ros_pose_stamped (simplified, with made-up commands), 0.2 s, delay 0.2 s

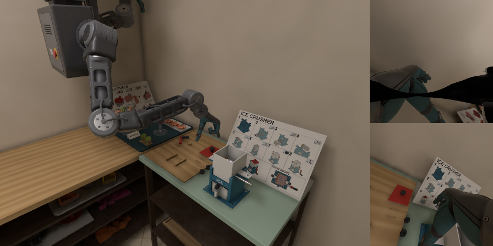R 381 -502 1070, -8 -3 -100, 97 -23 -7, 72, tips 15 -12 123, 15 106 124, 6 44 74, -10 40 66. L 532 393 1635, 0 0 -100, -100 0 0, 96, tips 15 12 123, 21 -106 124, 4 -106 125, -13 -107 122. Base. Camera -262 -1113 1551, 57 70 -42, 77 -63 0
right_pose: {position: {x: 0.3811, y: -0.5016, z: 1.0701}, orientation: {x: -0.782, y: -0.622, z: 0.040, w: 0.013}}
right_gripper: {position: 0.0720}
right_thumb: {thumb_x: 0.0146, thumb_y: -0.0122, thumb_z: 0.1230}
right_index: {index_x: 0.0152, index_y: 0.1056, index_z: 0.1237}
right_middle: {middle_x: 0.0060, middle_y: 0.0440, middle_z: 0.0744}
right_ring: {ring_x: -0.0100, ring_y: 0.0400, ring_z: 0.0660}
left_pose: {position: {x: 0.5318, y: 0.3931, z: 1.6346}, orientation: {x: -0.707, y: 0.707, z: 0.000, w: 0.000}}
left_gripper: {position: 0.0960}
left_thumb: {thumb_x: 0.0150, thumb_y: 0.0120, thumb_z: 0.1231}
left_index: {index_x: 0.0211, index_y: -0.1056, index_z: 0.1242}
left_middle: {middle_x: 0.0040, middle_y: -0.1062, middle_z: 0.1253}
left_ring: {ring_x: -0.0126, ring_y: -0.1069, ring_z: 0.1215}
base: {forward: 0.0000, left: 0.0000, turn_left: 0.000}

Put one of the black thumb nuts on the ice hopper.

right_pose: {position: {x: 0.3708, y: -0.4917, z: 1.0547}, orientation: {x: -0.779, y: -0.627, z: 0.025, w: 0.027}}
right_gripper: {position: 0.0725}
right_thumb: {thumb_x: 0.0146, thumb_y: -0.0122, thumb_z: 0.1233}
right_index: {index_x: 0.0153, index_y: 0.1059, index_z: 0.1239}
right_middle: {middle_x: 0.0060, middle_y: 0.0440, middle_z: 0.0743}
right_ring: {ring_x: -0.0100, ring_y: 0.0400, ring_z: 0.0659}
base: {forward: -0.0002, left: 0.0000, turn_left: 0.000}
